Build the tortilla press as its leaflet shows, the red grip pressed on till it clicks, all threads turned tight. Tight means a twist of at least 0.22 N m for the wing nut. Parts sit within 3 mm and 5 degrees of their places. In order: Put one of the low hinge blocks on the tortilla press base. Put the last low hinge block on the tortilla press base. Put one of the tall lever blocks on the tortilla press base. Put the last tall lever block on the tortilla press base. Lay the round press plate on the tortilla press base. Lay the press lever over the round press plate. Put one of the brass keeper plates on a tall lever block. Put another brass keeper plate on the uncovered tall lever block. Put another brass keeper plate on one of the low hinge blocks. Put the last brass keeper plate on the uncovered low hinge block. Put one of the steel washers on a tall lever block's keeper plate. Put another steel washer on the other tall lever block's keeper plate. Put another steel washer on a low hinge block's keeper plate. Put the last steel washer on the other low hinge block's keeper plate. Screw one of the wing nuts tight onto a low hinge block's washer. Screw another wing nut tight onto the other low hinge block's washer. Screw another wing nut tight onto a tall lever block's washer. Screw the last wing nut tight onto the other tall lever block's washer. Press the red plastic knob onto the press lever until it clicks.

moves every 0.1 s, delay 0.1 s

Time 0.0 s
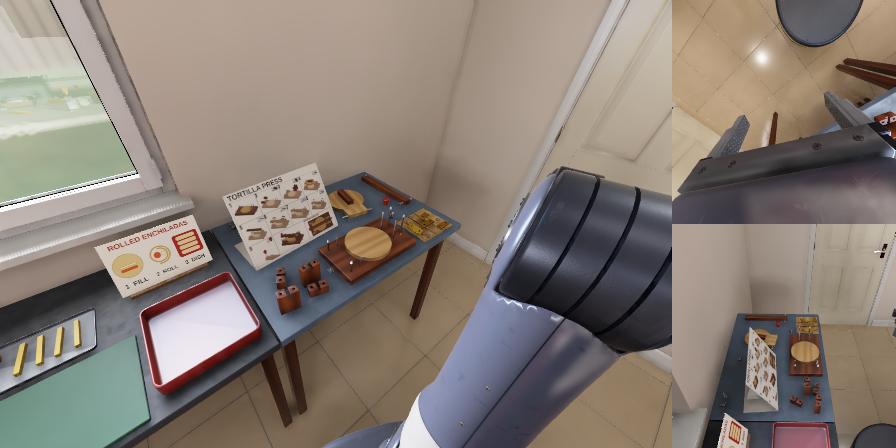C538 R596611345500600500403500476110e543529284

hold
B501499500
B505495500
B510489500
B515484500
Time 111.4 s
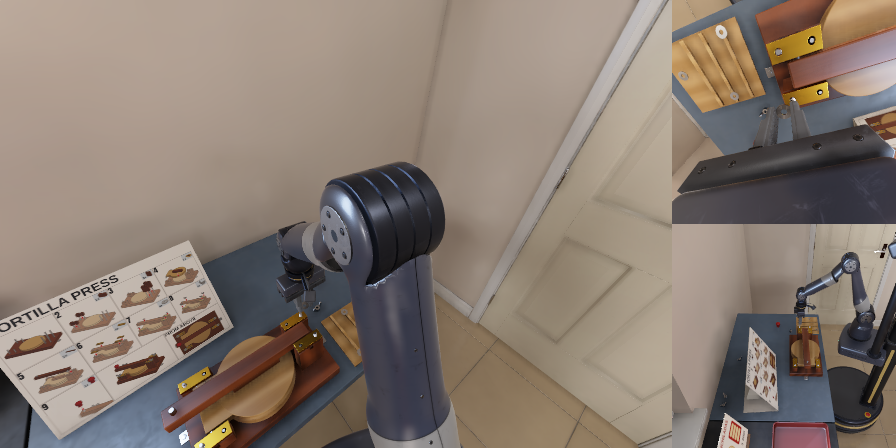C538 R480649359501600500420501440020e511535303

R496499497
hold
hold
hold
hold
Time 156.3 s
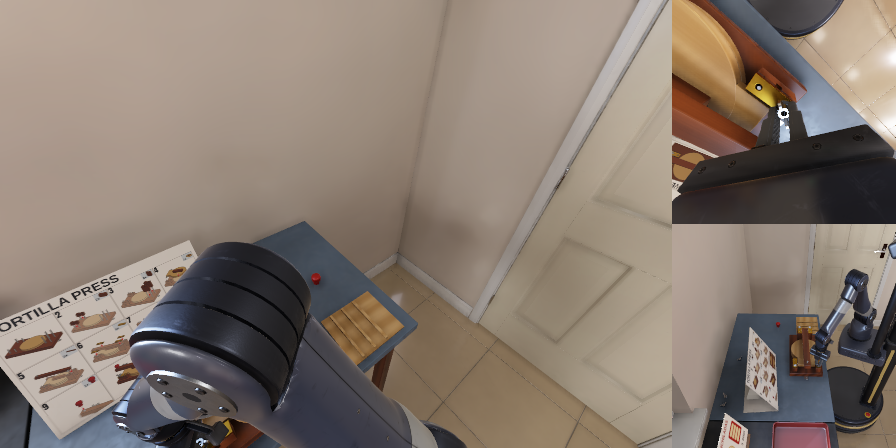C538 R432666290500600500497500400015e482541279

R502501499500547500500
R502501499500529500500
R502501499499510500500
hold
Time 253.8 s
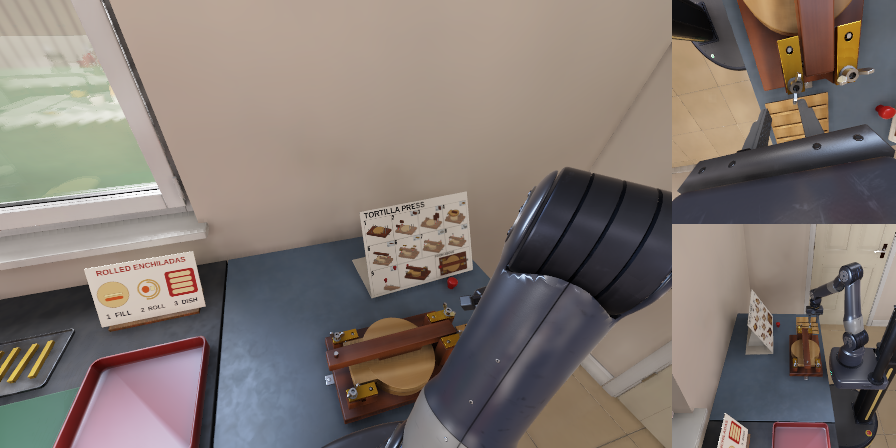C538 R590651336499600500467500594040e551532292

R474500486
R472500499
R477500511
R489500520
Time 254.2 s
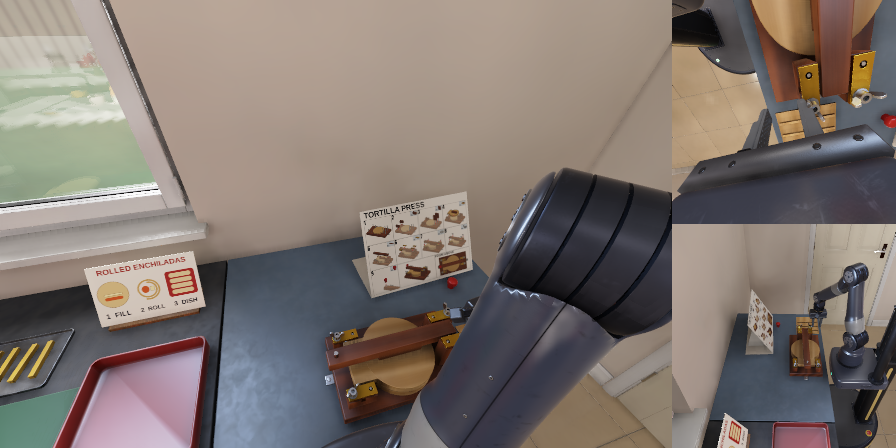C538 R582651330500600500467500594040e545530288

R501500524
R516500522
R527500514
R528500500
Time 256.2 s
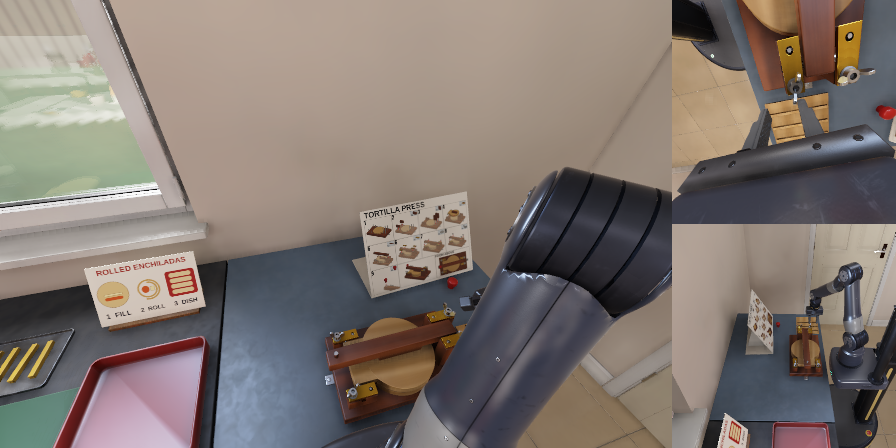C538 R590652336499600500467499594040e551532293

R474499486
R472500499
R477500511
R489500521
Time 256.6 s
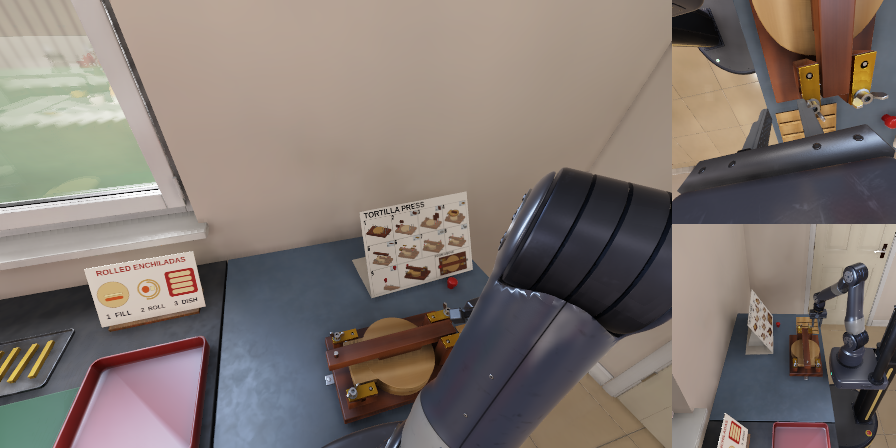C538 R581652331500600500467500594040e546530288

R501501524
R516501521
R527500514
R528499501
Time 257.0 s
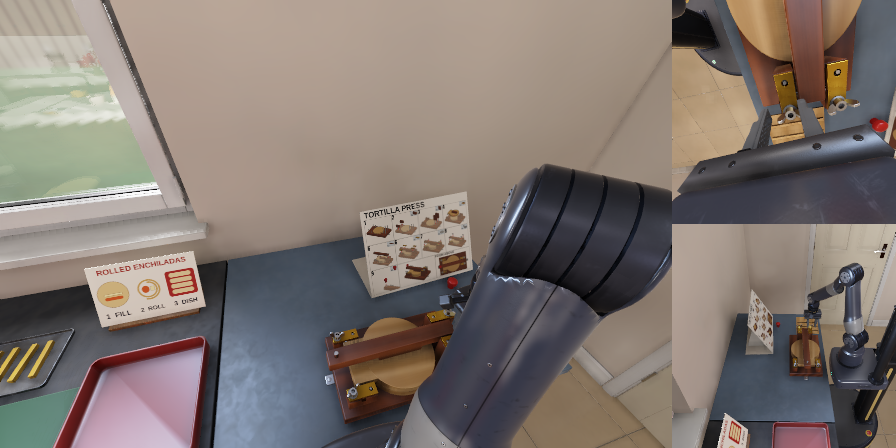C538 R580652338500600500467500594039e548532293

R522500488
R510500479
R498500476
R483500479
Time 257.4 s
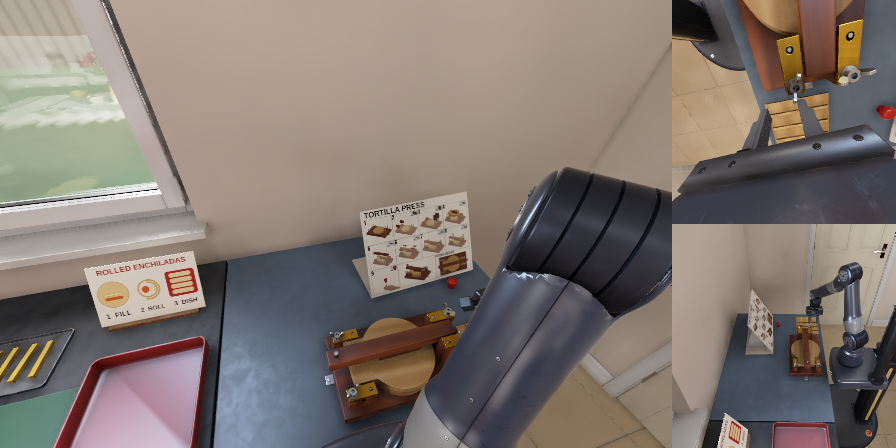C538 R590652336499600500467500594040e551532293

R474499487
R476499497
R483499505
R492494506
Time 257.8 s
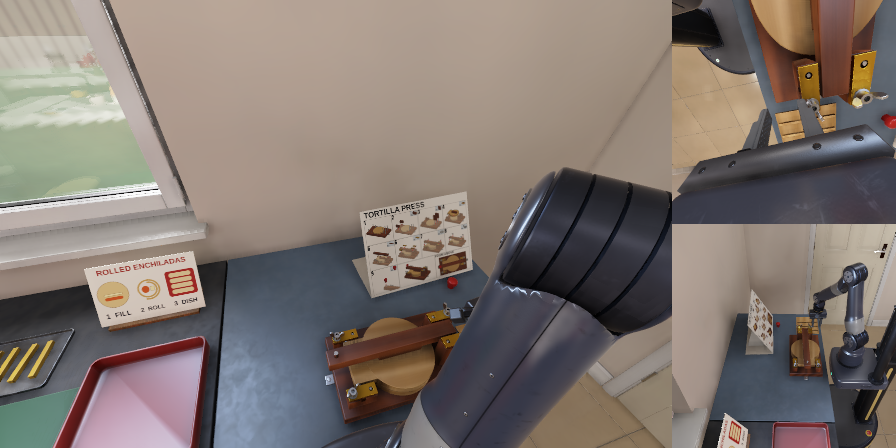C538 R582652330500600500467500594040e546530288

R498489506500501500500
R504491519500508500500
R508498531500515500500
R506512523500518500500
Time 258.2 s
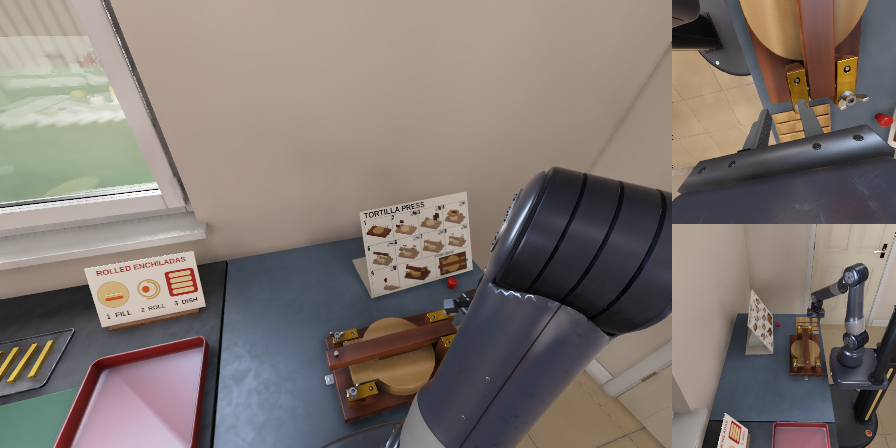C538 R580648335500600500472500596040e545530289

R502522508500517500500
R500516500501511500500
R500505499
hold
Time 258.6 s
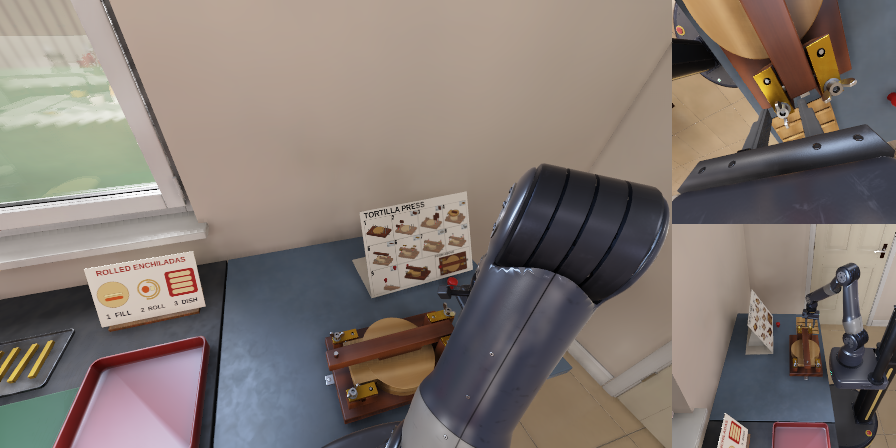C538 R582655341500600500494500600040e550533296

hold
R500500500500500500467
hold
hold
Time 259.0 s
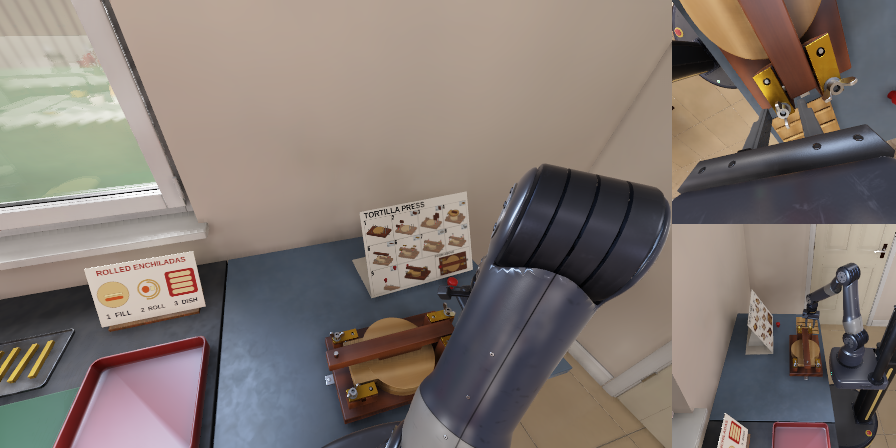C538 R582655341500600500495500600034e550533296

hold
hold
hold
hold
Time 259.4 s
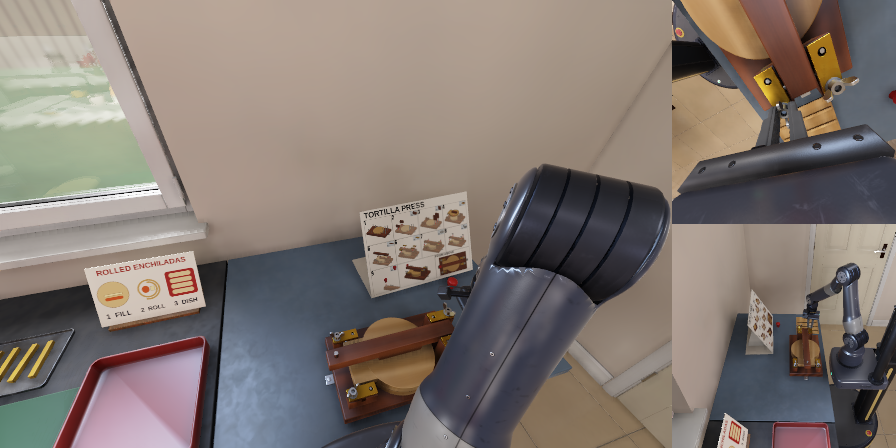C538 R582655341500600500495500600015e550533297

hold
R500500501500519500500
R500500501500538500500
R500500501500542500500
R500500501500538500500
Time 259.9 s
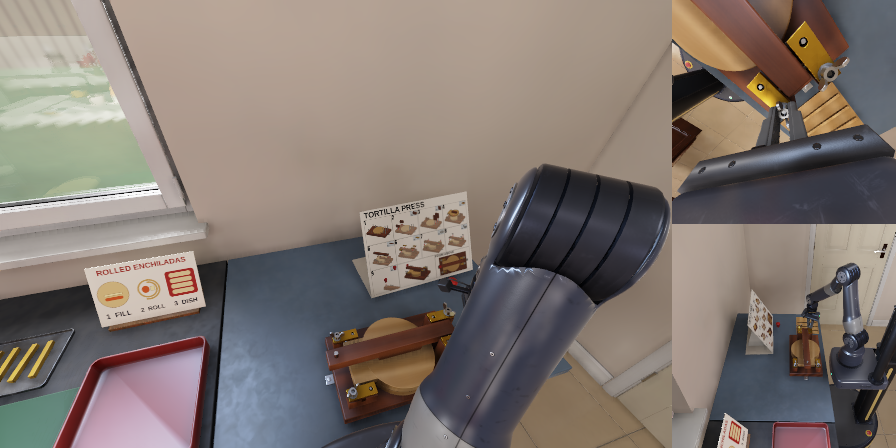C538 R582655341500600500523500597015e550533297

R500500501500533500500
R500500501500527500500
R500500501500522500500
R500500501500518500500
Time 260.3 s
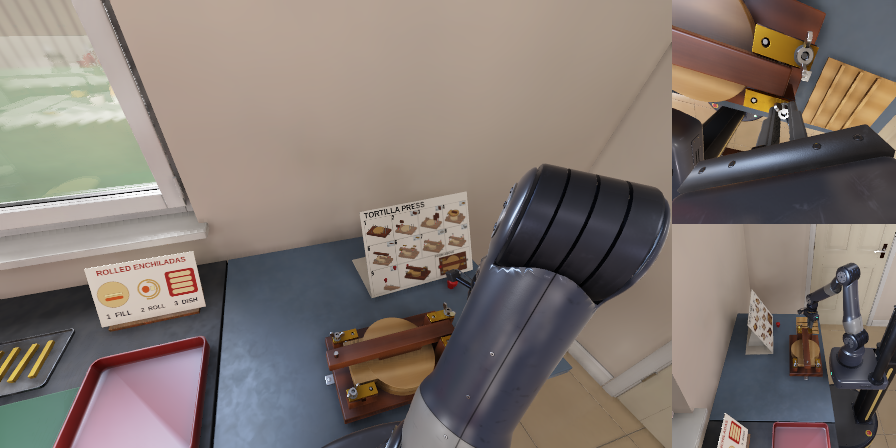C538 R582655341500600500569500572014e550533297

R501500500500517500500
R501500500500517500500
R501500500500516500500
R500500500500516500500
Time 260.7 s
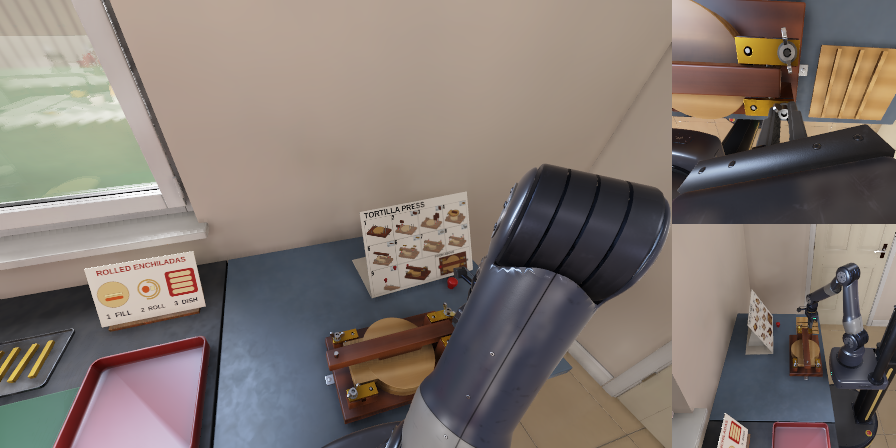C538 R582655341499600500585500553014e550533297

R500500500500517500500
R500500500500517500500
R500500500500517500500
R500499500500516500500
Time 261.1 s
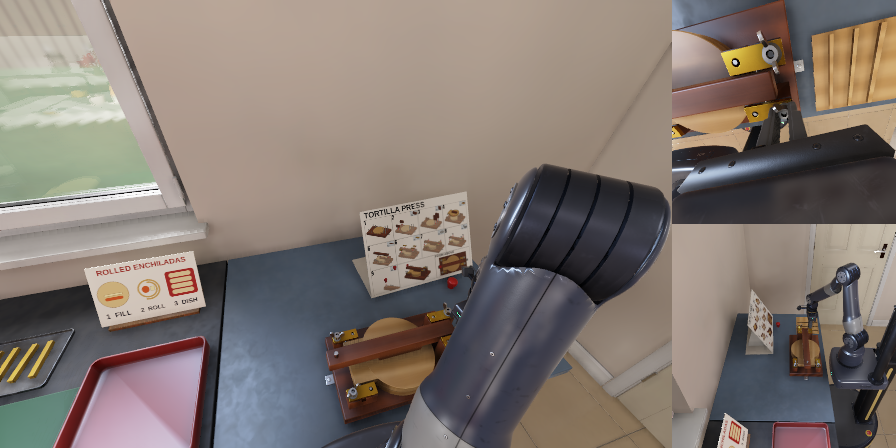C538 R582655341500600500595500531014e550533296

R500499500500512500500
R500499500500508500500
R500499500500507500500
R500500500500506500500
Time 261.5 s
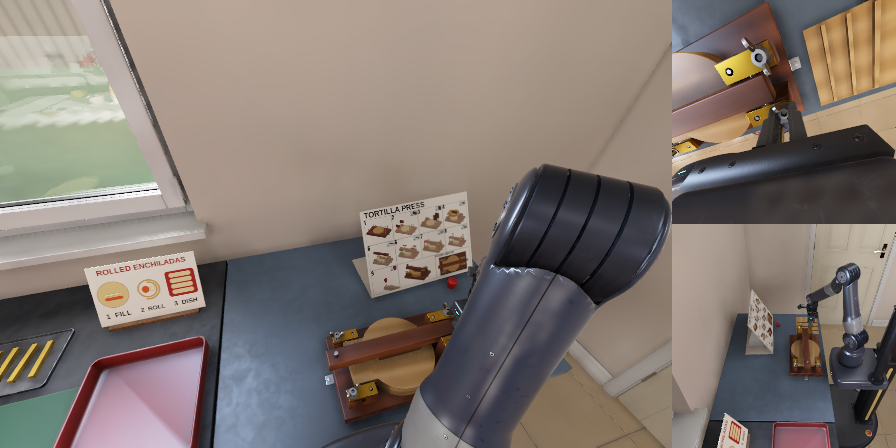C538 R582655341500600500599500517014e550533296

R500500500500506500500
R500500500500507500500
R500500500500507500500
R500500500500507500500
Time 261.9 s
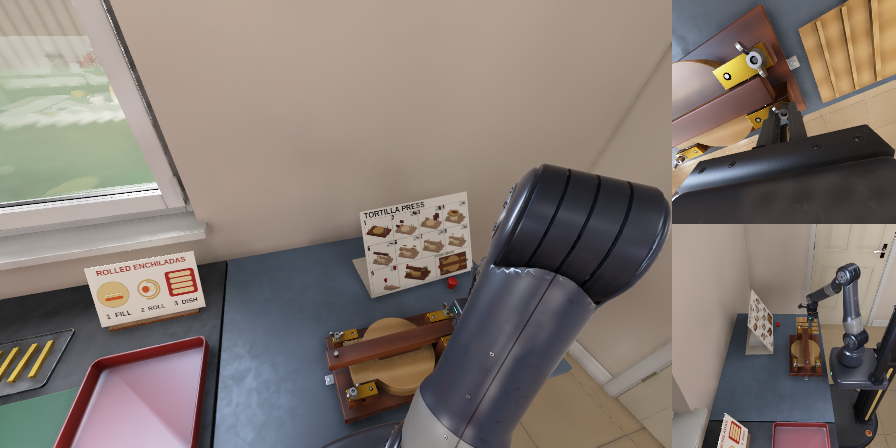C538 R582655341500600500600500508014e550533296

R500500500500507500500
R500500500500500500500
hold
hold
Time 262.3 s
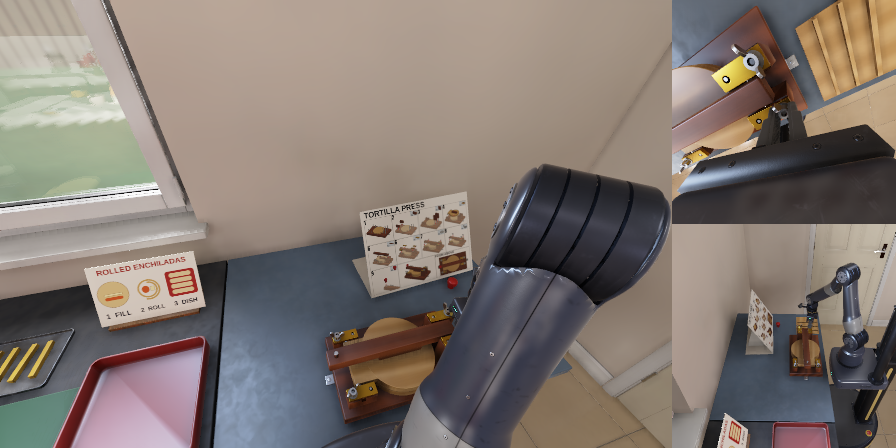C538 R582655341500600500600500505014e550533296

hold
hold
R500500500500500500516
hold
R500498500
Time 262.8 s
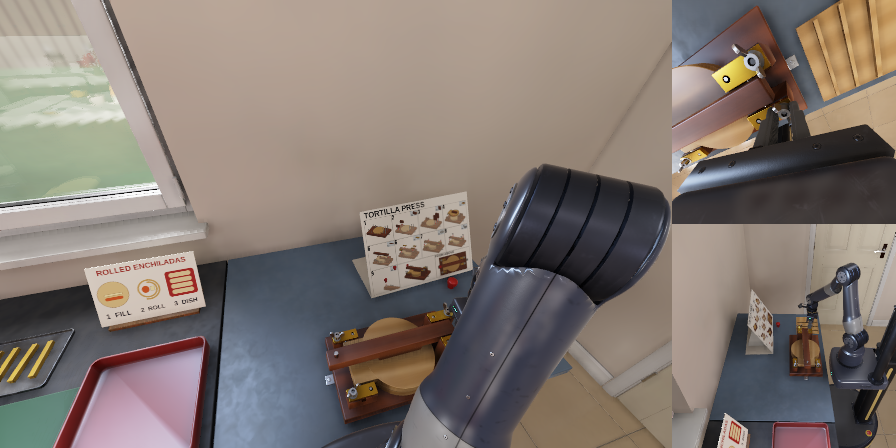C538 R582655341500600500600500505024e550533296

R500489501
R502479505500500500506
R506475517
R510477529500499500505
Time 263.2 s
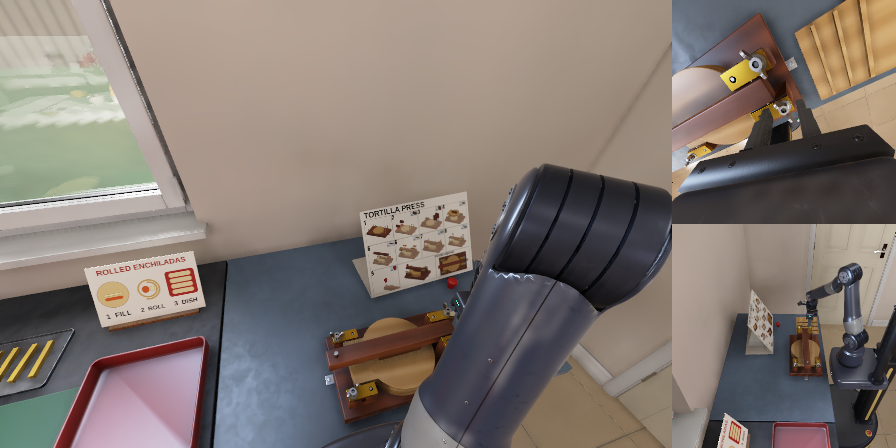C538 R583649343500600500600500505036e548532294

R513490539
R515502545500498501505
R515511547
R515516545500499500504
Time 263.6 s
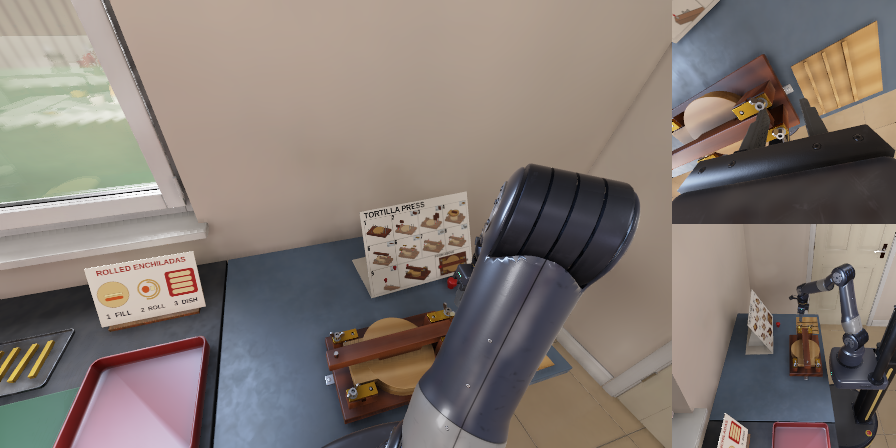C538 R589646361499600500600501507046e552536302

R515520544500499499500
R515522542
R514524542501498500500
R514525542
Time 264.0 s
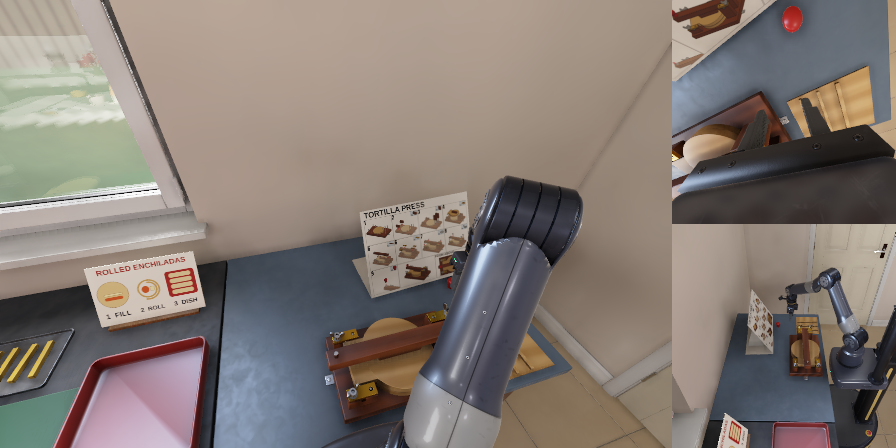C538 R595655380500600499600500508050e559547318

R514526541
R514526540501499499503
R512524535
R509520528501499500500
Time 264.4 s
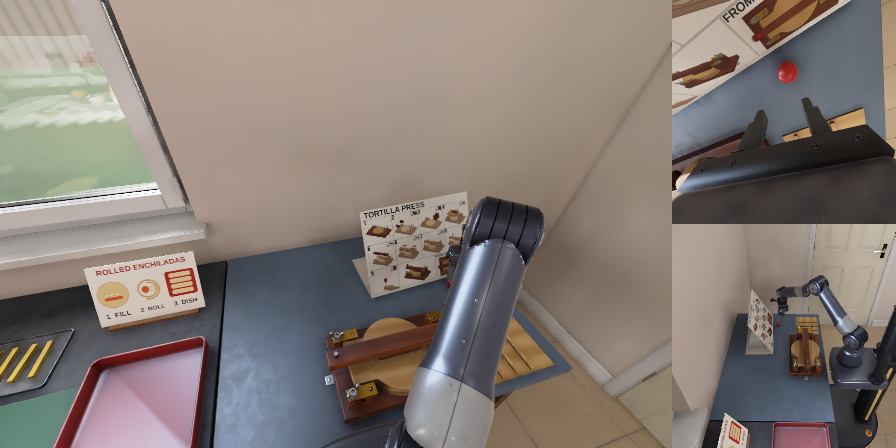C538 R602666398500600500599500510053e565564333

R506514519
R504507510
R502502504
hold
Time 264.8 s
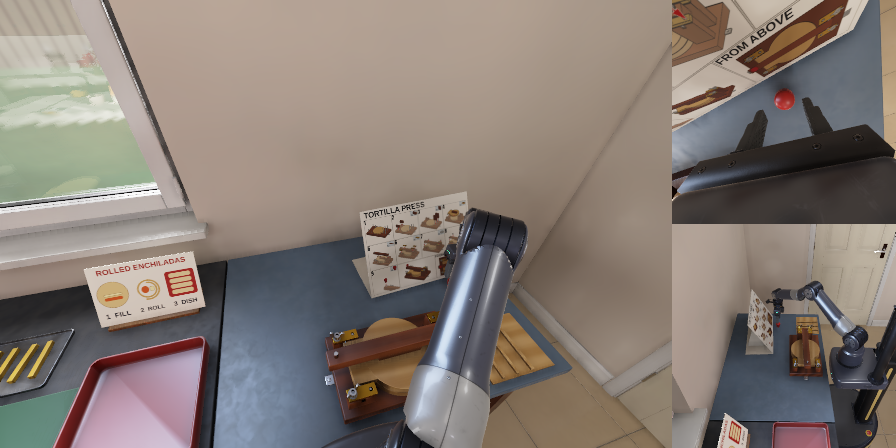C538 R604671405499600500599501511053e568575339

hold
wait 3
R500498498
hold
hold
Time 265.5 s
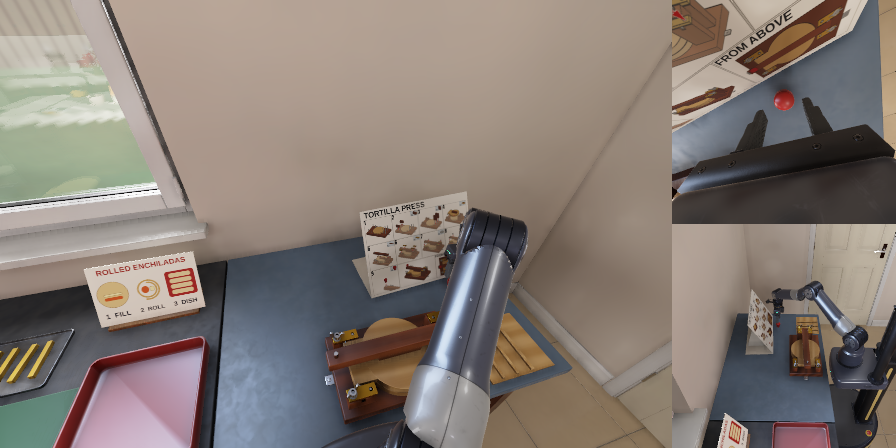C538 R604671405500600500599500511053e568575339

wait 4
R499509499
R499518499500499499500
R499524499
R500523499500500500500
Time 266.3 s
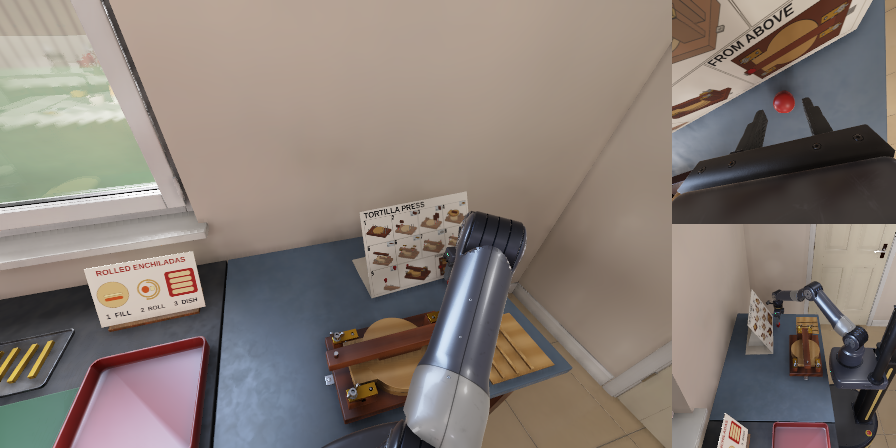C538 R604675405500600500599500511053e568576340

R500517499
R500510499
hold
hold
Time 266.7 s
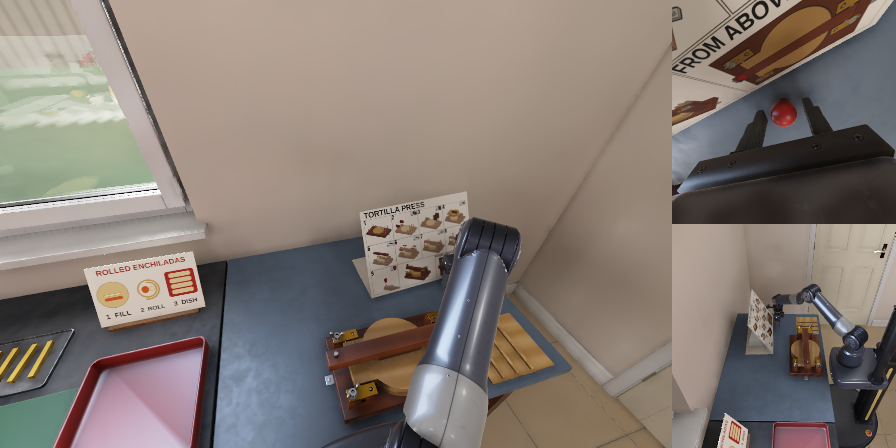C538 R604683405500600500599500512053e570581342

R499499499500500500470
hold
hold
hold
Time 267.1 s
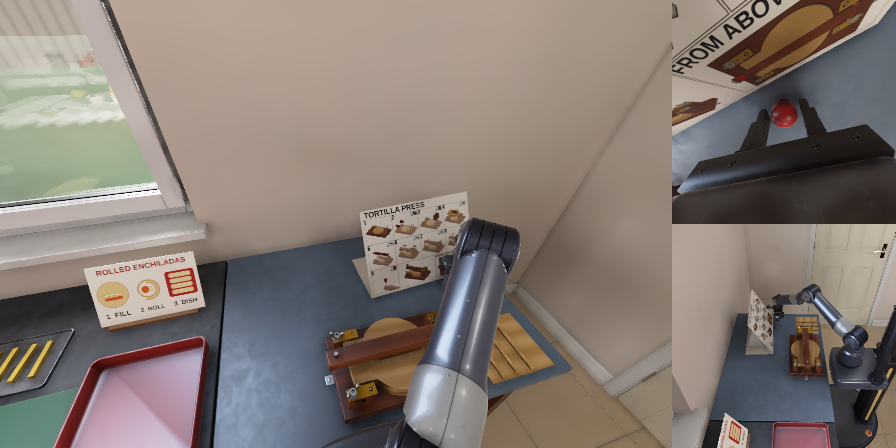C538 R604683405500600500599500512040e569581342

hold
hold
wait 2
R495490495500499500500
R487480490500498500500
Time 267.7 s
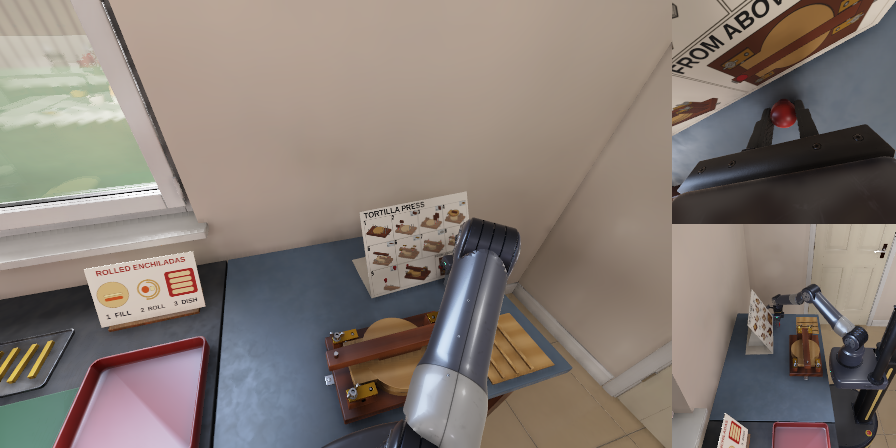C538 R604683405500600500599500512032e569581342

R476473482500496500500
R466473475500494500500
R461475471500493500500
R460477469499492500500
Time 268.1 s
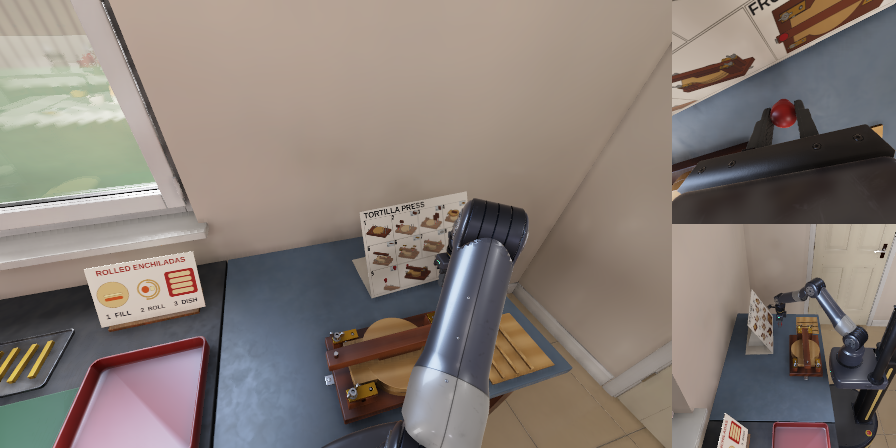C538 R592673397501600501598499519032e563567336

R459479469499492500500
R459481469500493500500
R458482468500493501500
R458483469499492501500
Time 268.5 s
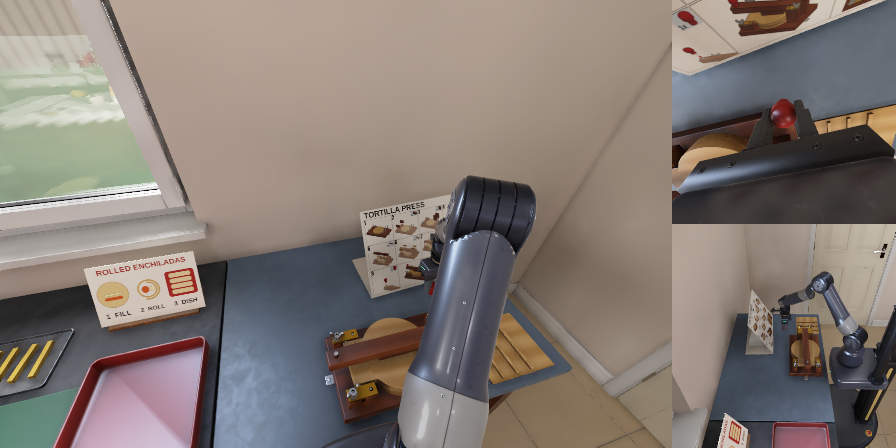C538 R574664383501600501595499530032e553551326

R458484469499492500500
R458484468500492500500
R458485468500493501500
R458486468499493501500
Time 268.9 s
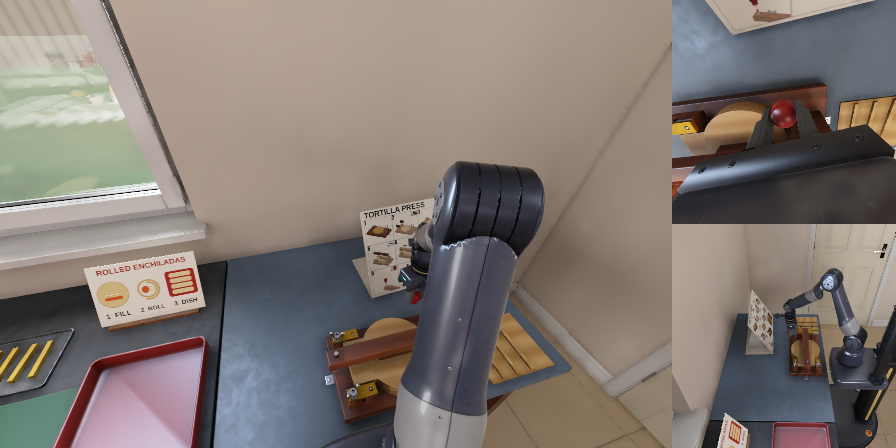C538 R558658371501600500592499540032e542540314

R458486468499492501500
R458486469500492500500
R458487469500492500500
R457489468499492501500
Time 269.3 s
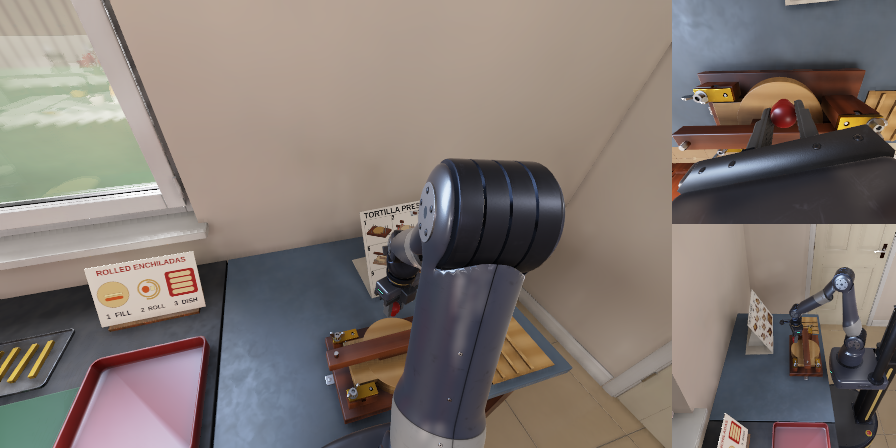C538 R537652356501600501586499552032e533532301

R458490469499492501500
R457490469500492501500
R457491468500493501500
R458493468499493501500
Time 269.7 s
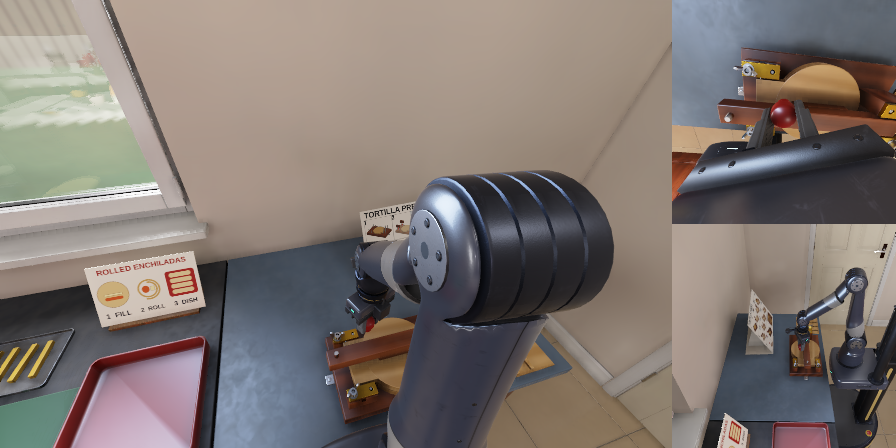C538 R518647342501600501579499562032e528528286

R461496471499493501500
R466500476499493501500
R478503484
R489505493500498500500
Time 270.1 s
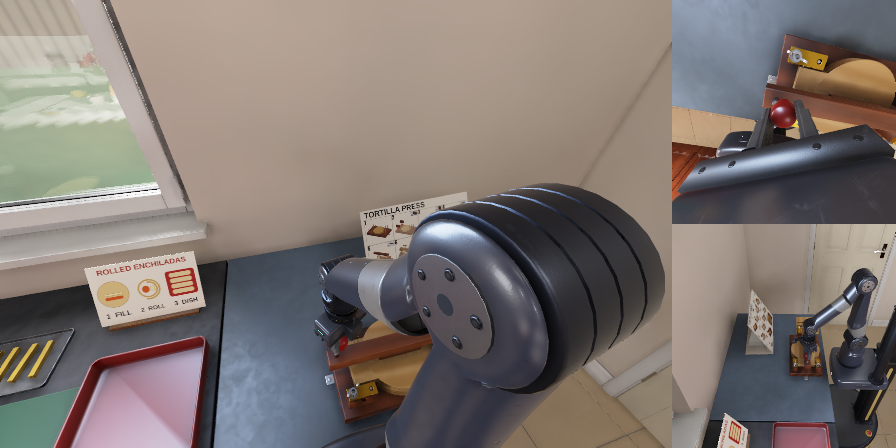C538 R503646331501600500572499569032e526527278

R496503498
R499501500
hold
hold
hold
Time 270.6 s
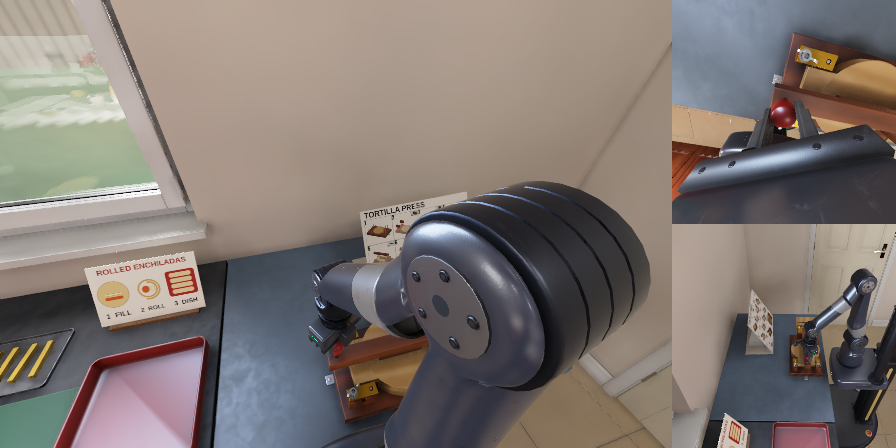C538 R501648329501600500571499570032e525527278

hold
R501500501
hold
R501500501
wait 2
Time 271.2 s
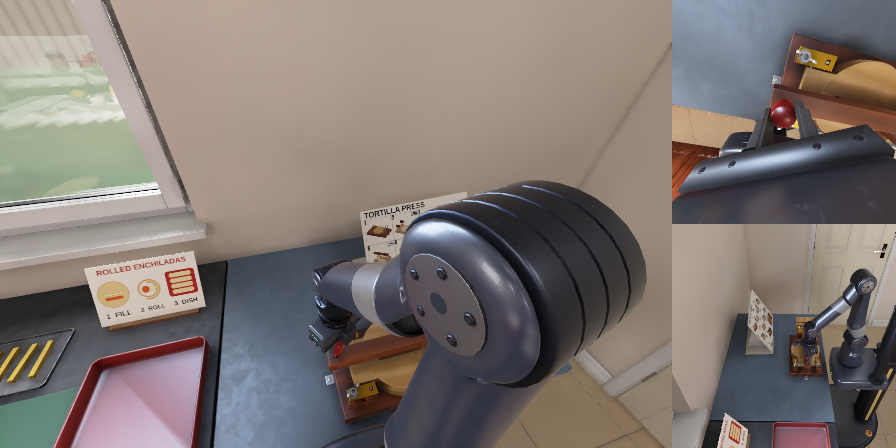C538 R501648330501600500571499570032e525527279

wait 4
R501500499
R501501498499500501500
R501502498
R501504499
R501504500
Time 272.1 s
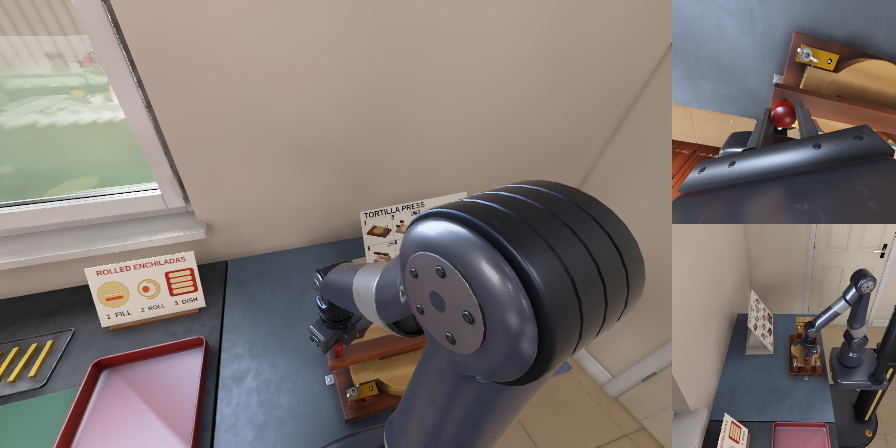C538 R501648329500600500571500570032e525527279

R500504500
R500504500
R501505501
R501505501
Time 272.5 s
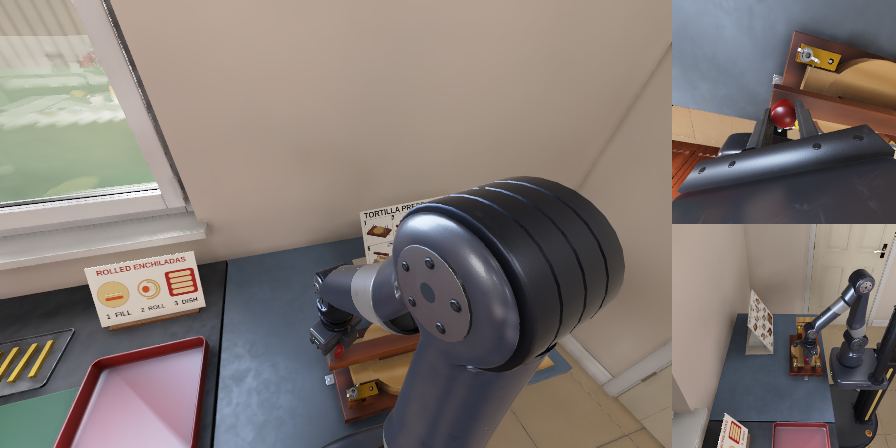C538 R501650329500600500571500570032e524527281

R501504500
R501504500
R501504500
R501504500
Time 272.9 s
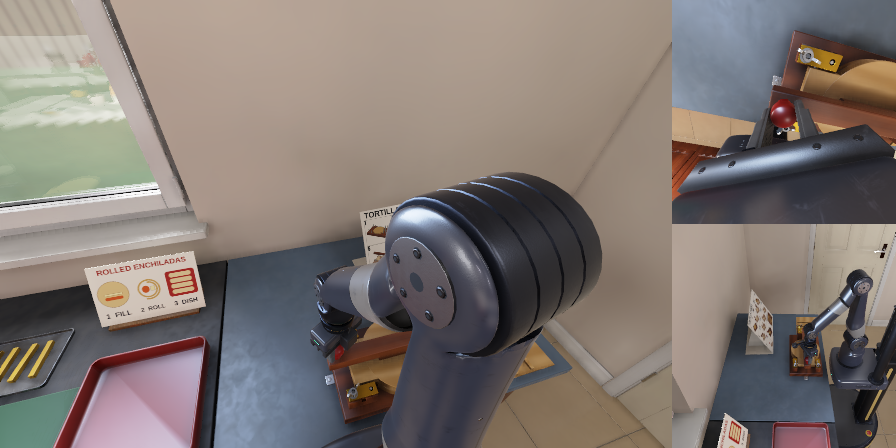C538 R501652329500600499571500570032e523528283

R501506499
hold
R501506499
hold
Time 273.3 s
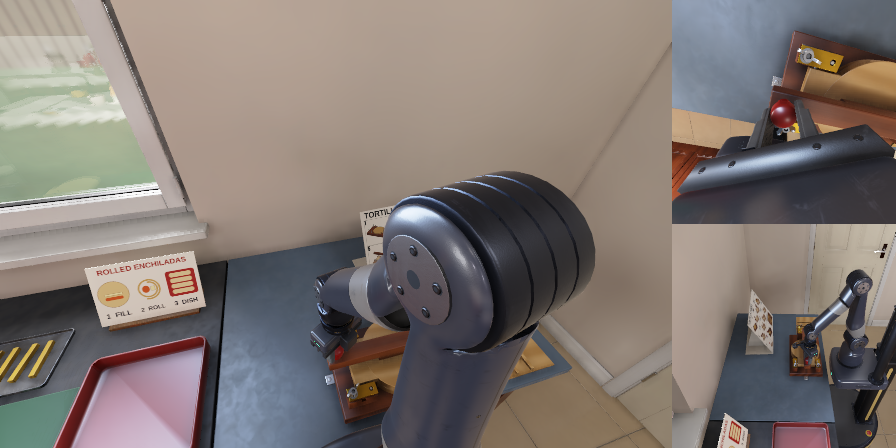C538 R501653330500600500571500570032e523528283

hold
R500500500500500500500
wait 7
R500500500500500500514
hold
hold
hold
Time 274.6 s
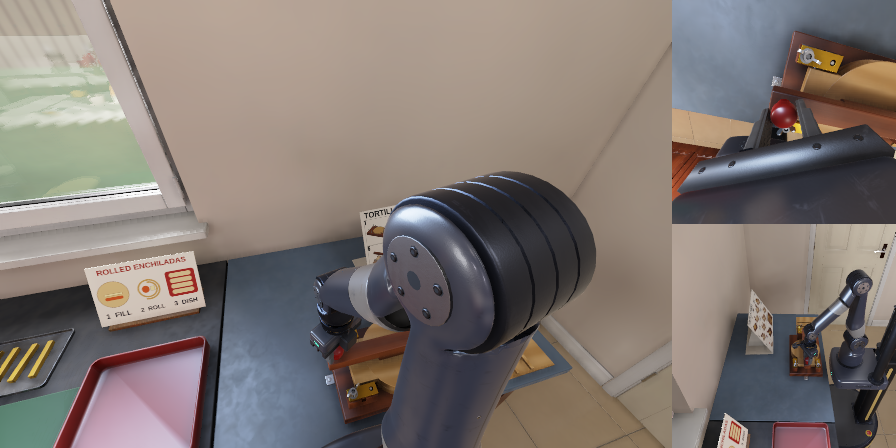C538 R501653329500600500571500570041e523528283

R501497500
R501490500
R502480502
R503469508
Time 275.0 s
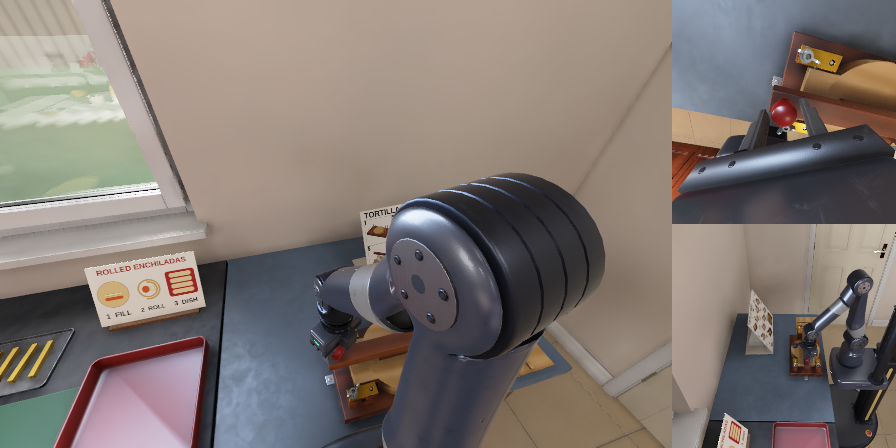C538 R501651329500600500571500570046e524527282

R503465514500499501503
R503474517499496500500
R505486521499489500512
R507493531500477500500
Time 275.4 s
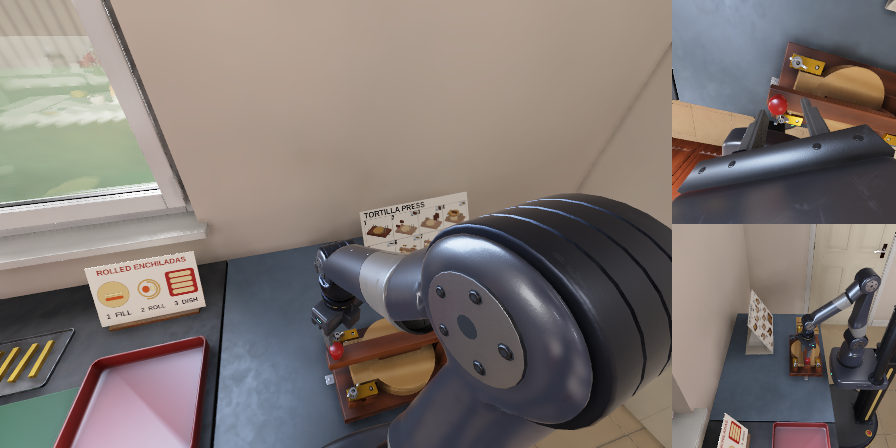C538 R502638335500600500569501572049e527526275

R508496540501467500514
R509500546500462500500
R510502548500461500510
R510504543501466500500
